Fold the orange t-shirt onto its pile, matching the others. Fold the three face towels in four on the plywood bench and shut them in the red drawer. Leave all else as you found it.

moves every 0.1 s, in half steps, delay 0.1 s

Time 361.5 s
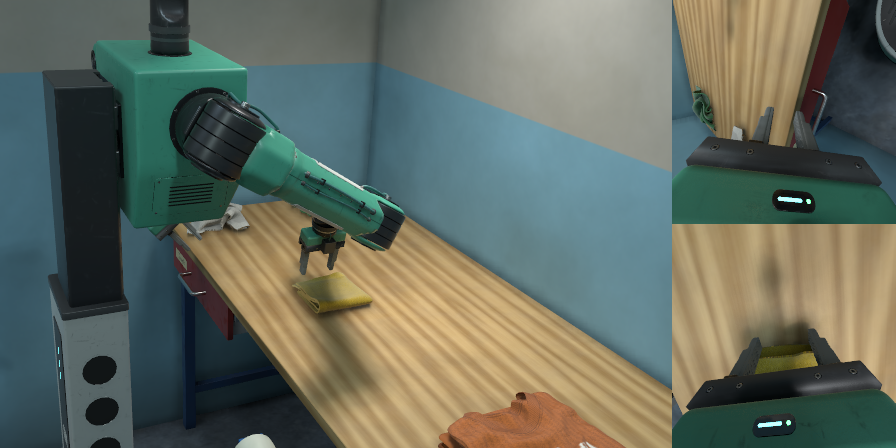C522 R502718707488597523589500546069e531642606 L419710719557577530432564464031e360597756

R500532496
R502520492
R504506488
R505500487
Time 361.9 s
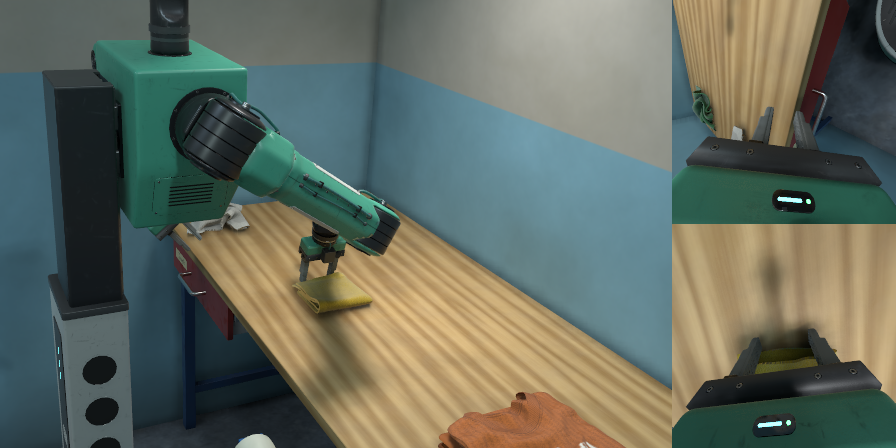C522 R502723706488597523589500546069e529645606 L419710719557577530432564464031e360597756

R507500483
R508500484
R507500486
R506500485
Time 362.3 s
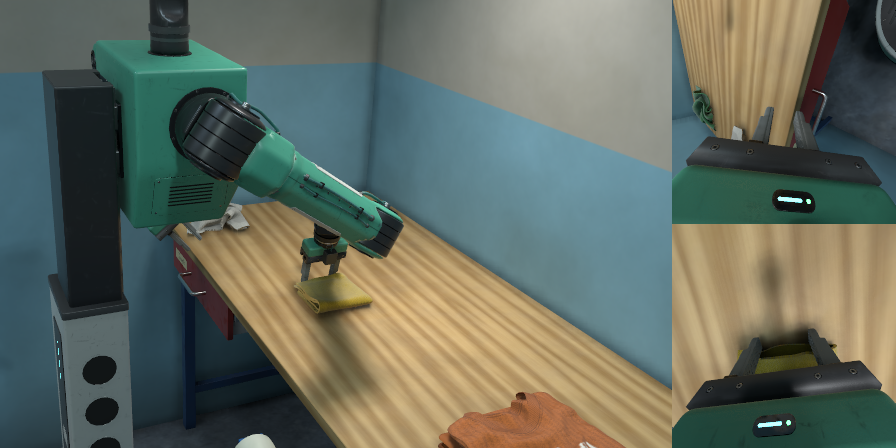C522 R503723704488597523589500546069e530645603 L419710719557577530432564464031e360597756

R506500485
R506500485
R506500485
hold
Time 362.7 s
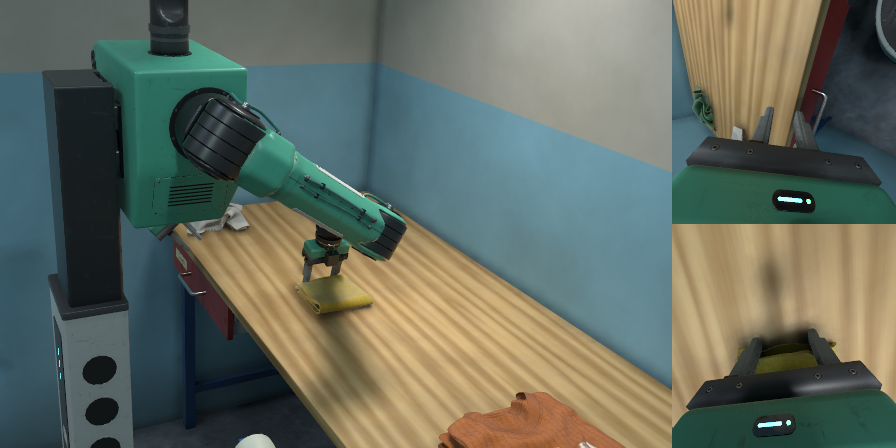C522 R504723702488596523589500546069e531645601 L419710719557577530432564464031e360597756

hold
hold
R505500491e504494502
R506500488
R507500486
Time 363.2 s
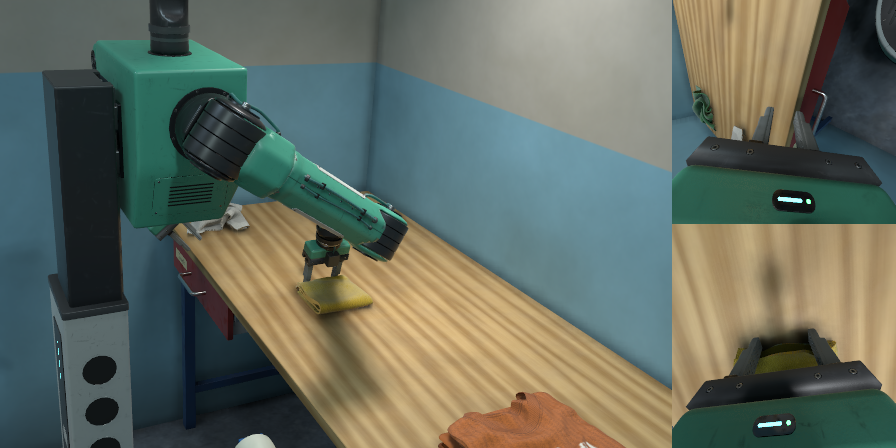C522 R504723701488597523589500546069e532645600 L419710719557577530432564464031e360597756

R506500485
R506500485
R505500487
R505500487
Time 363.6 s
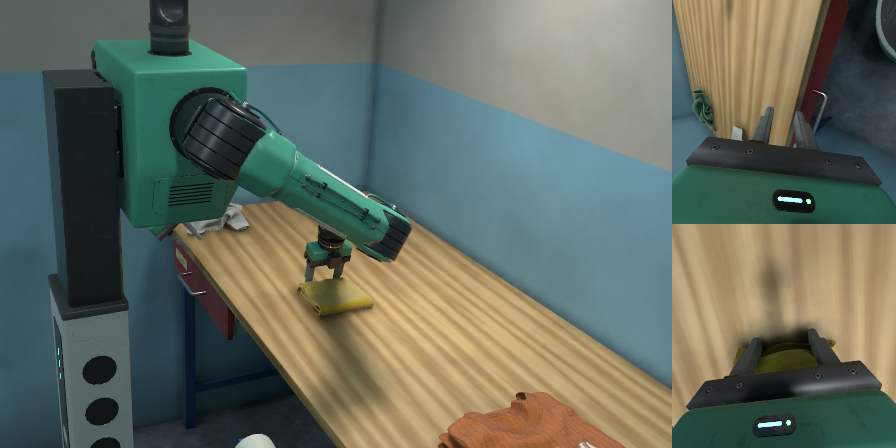C522 R506723699488596523589500546069e534644598 L419710719557577530432564464031e360597756

R507500486
hold
hold
hold
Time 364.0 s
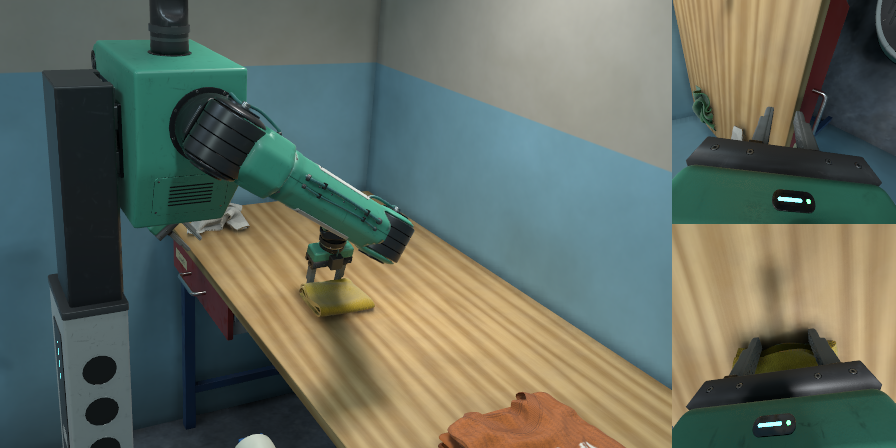C522 R507723697488597523589500546069e535644596 L419710719557577530432564464031e360597756

hold
R496498503
R493494510
R490490515
R493484514
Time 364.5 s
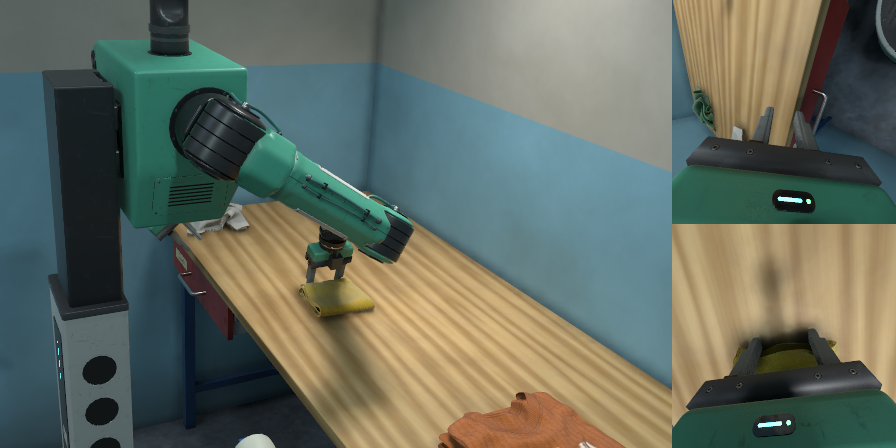C522 R506723698488597523589500546069e534644597 L420710719557577530432564464031e360597756

R494470503
R496454491
R498446483
R499446481e524474488
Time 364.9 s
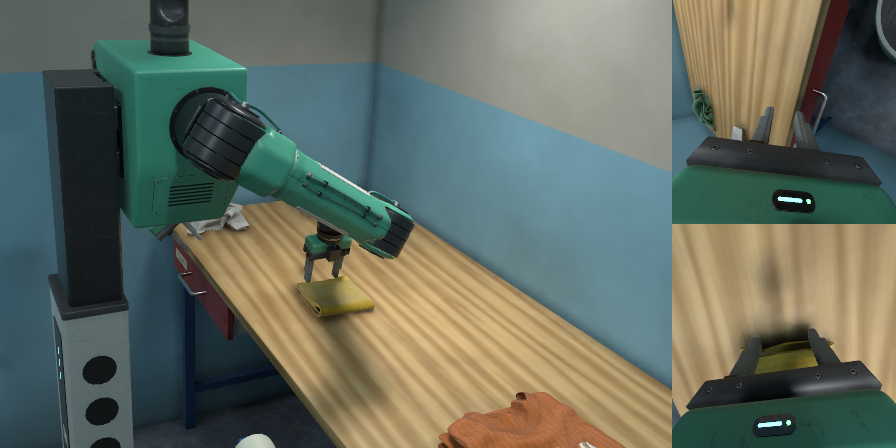C522 R505717699488597523589500546069e535642598 L419710719557577530432564464031e360597756

R498446483
R499448479499502502497
R509454453500510504500
R517462425501518507497
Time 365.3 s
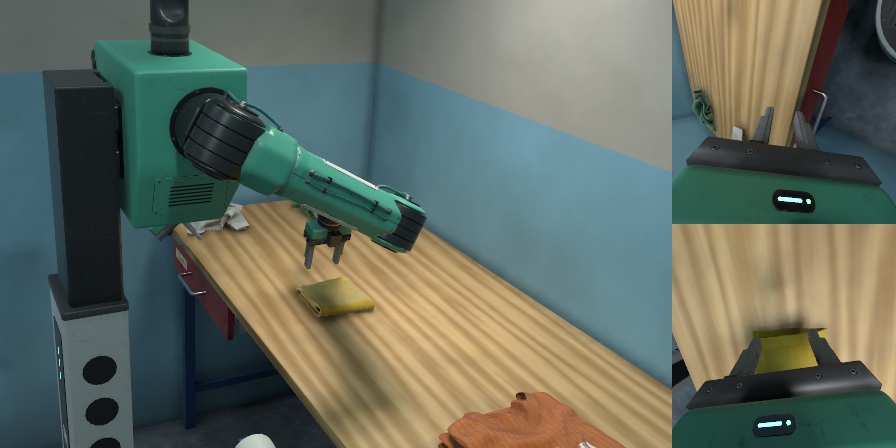C522 R505706695488597523589500546066e541637595 L419710719557577530432564464031e360597756

R523468408501522507500
R523468408500522509497e533490411
R521468412500522509500e529486411
R521468412500522509496
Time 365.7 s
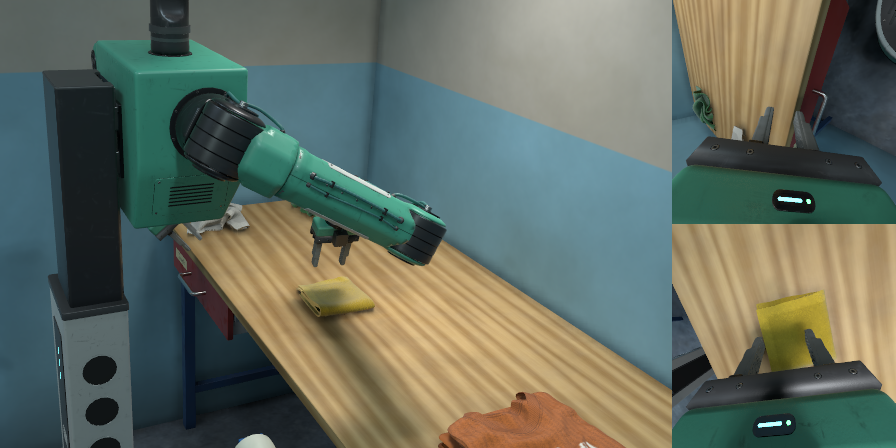C522 R510698678487596525595505532060e548635577 L420710719557577530432564465031e360597756

R520468411500522509500
R522468410500522509497
R523470408498522508500
R522470410498522508497
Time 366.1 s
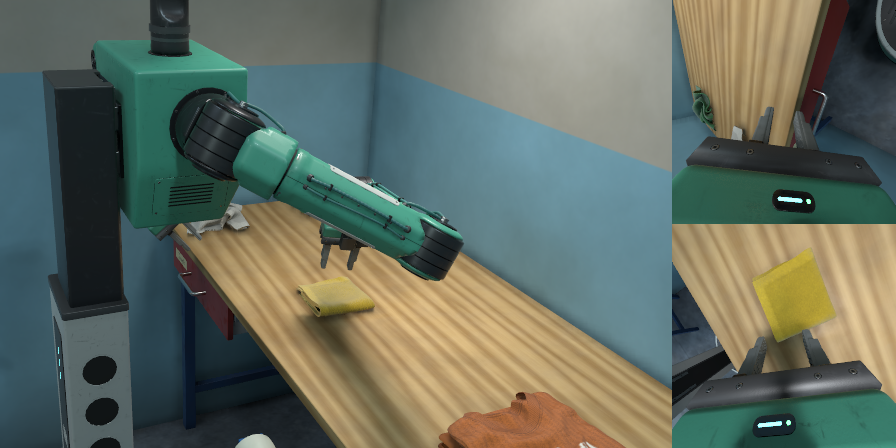C522 R515692659485595528598511516053e552633555 L419710719557577530432564464031e360597756

R520468411500522509500
R519470417501520507500
R512482447500512504500
R504492480
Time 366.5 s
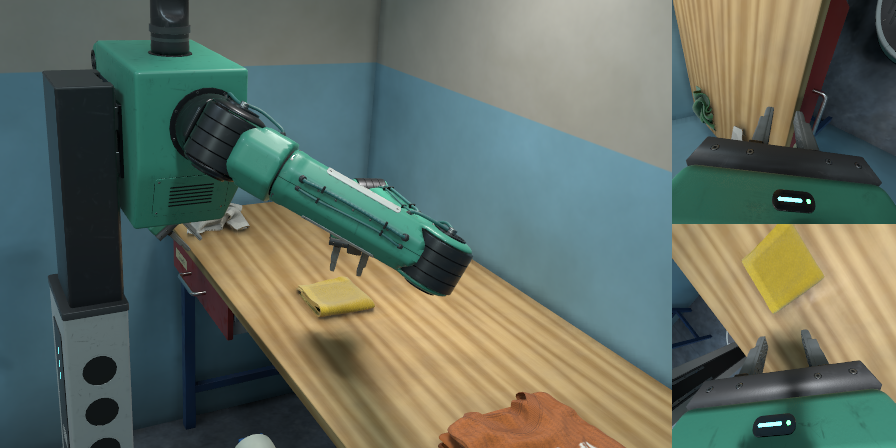C522 R519685641484594530599516500050e551629534 L420710719557577530432564464031e360597756

hold
hold
hold
hold
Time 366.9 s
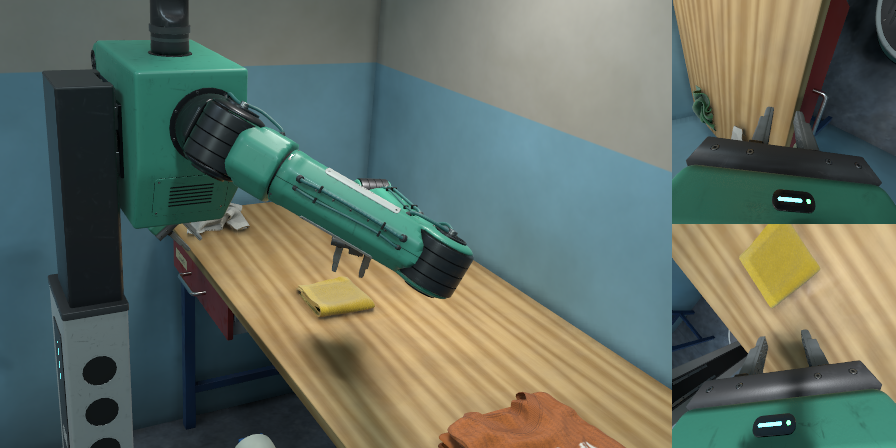C522 R520684639484594530598518498050e551628531 L420710719557577530432564464031e360597756

hold
R500500496
hold
R499500497
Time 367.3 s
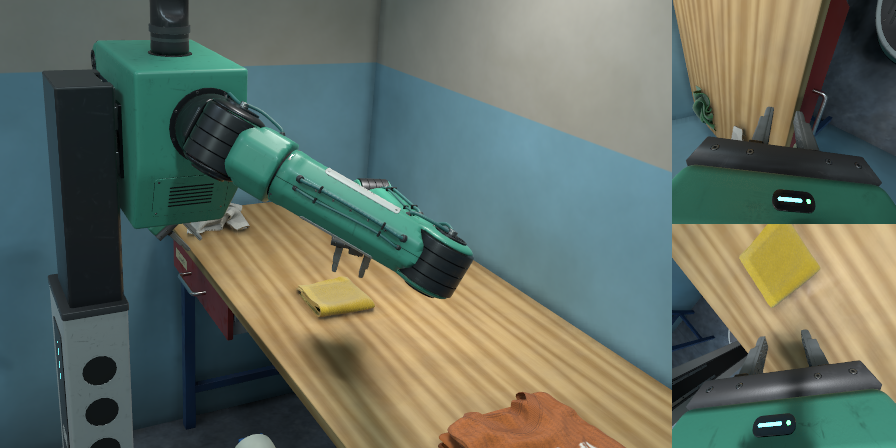C522 R520684638484594530598517498050e551628531 L420710719557577530432564464031e360597756

hold
hold
L485522503502500496500
L469546508504500493500e519538503
L461558509504500493500e515546501
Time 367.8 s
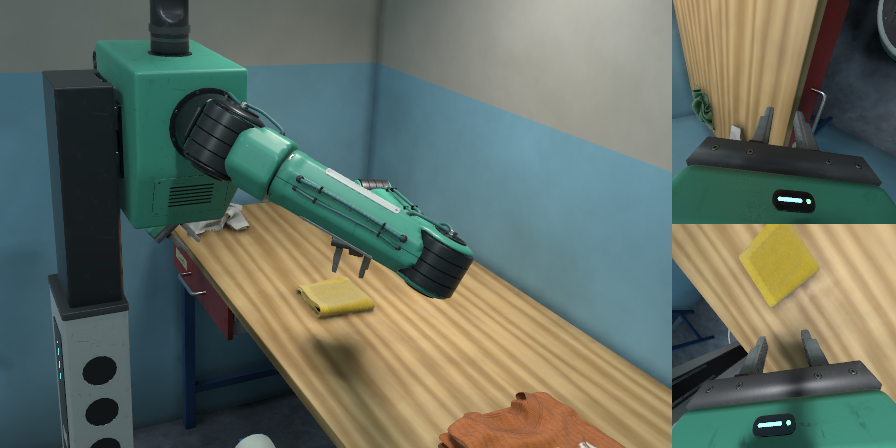C522 R520685638484594530598517498050e551628531 L418713720558575530433566465031e361598756

L461558509504500493500
L463556510504500493500
L466554509505500494500
L479550509
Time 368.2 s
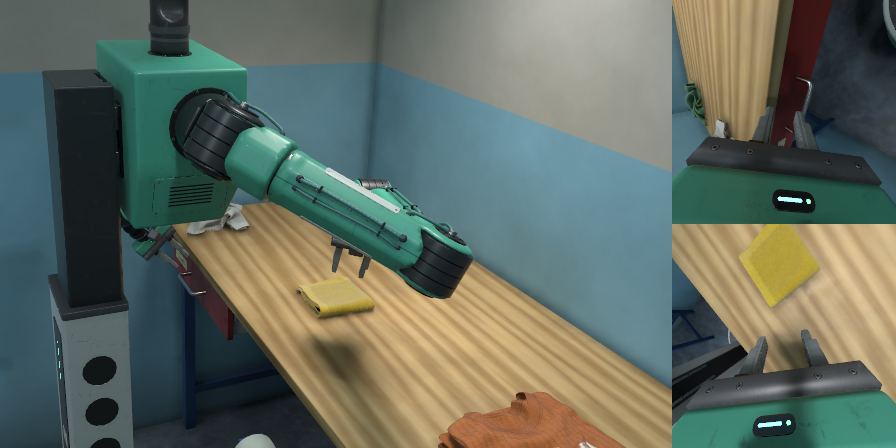C522 R520685638484594530598517498050e551628531 L410726722562571532437570467031e364609756

L494544511
L501542512
L501540512
L502540513
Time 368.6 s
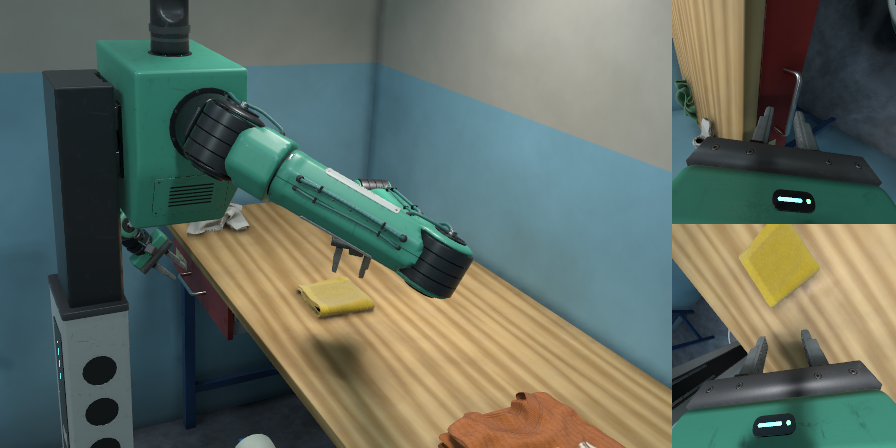C522 R520685638484594530598517498050e551628531 L408736725563570533438571468031e368617755

L502538513
L501524507
hold
hold
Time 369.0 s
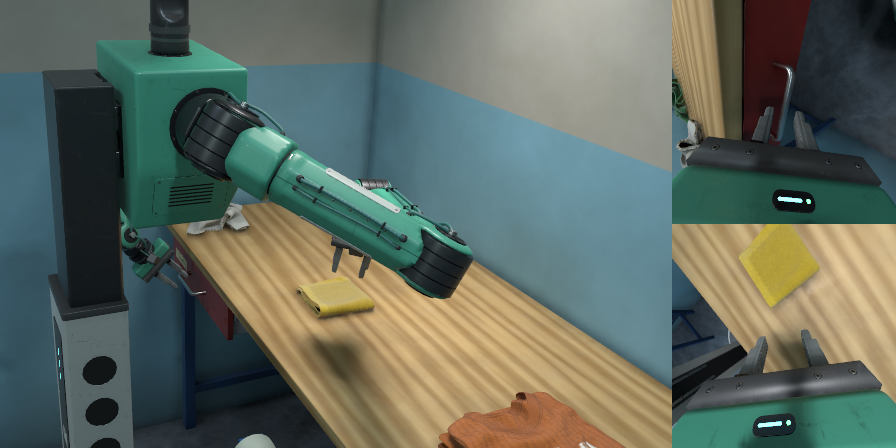C522 R520685638484594530598517498050e551628531 L409742728563570533437571468031e371623754

hold
hold
L508506502
L515516506
L519520508
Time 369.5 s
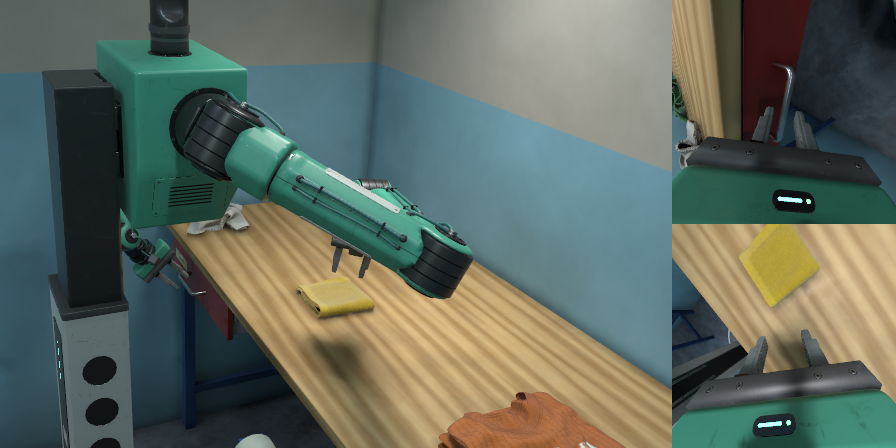C522 R520685638484594530598517498050e551628531 L410743728563570533437571468031e371623754

L519520508
L520518506
L517516507
L512510504
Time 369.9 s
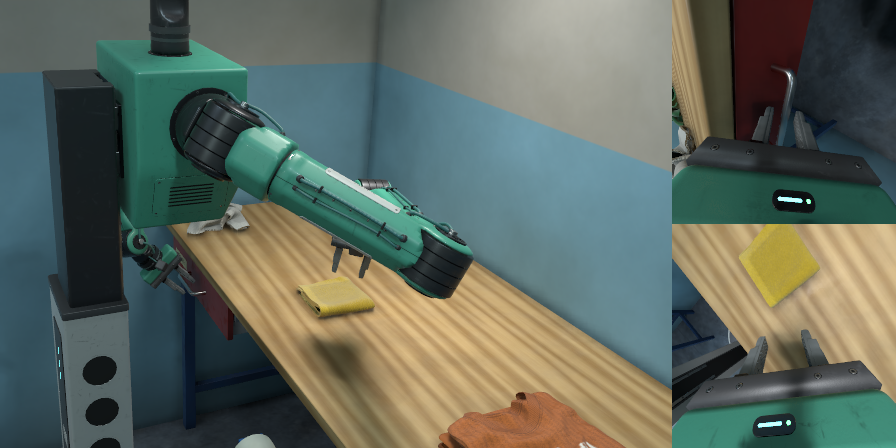C522 R520685638484594530598517498050e551628531 L414748730563570533437571468031e373627754

hold
hold
L498498499500500500491
hold
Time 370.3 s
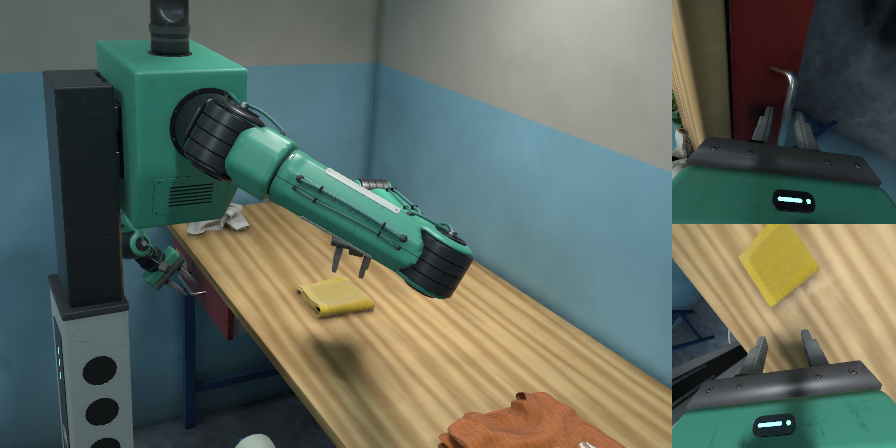C522 R520685638484594530598517498050e551628531 L415749730563570533437571468029e374628754

hold
hold
L499498497500500500489
hold
hold
